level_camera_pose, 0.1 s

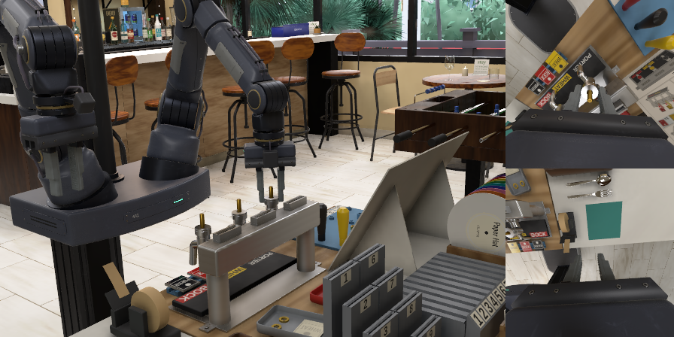R -319 268 965, 0 100 0, -64 0 -77, 30. L 24 408 1306, 0 100 0, 100 0 3, 31. Base. Camera 579, -1 25 97, 100 4 0
R420567491500600500436500423030 L506602576500600500600500503031 B500500500

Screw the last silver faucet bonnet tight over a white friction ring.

L506602576500600500589500455000
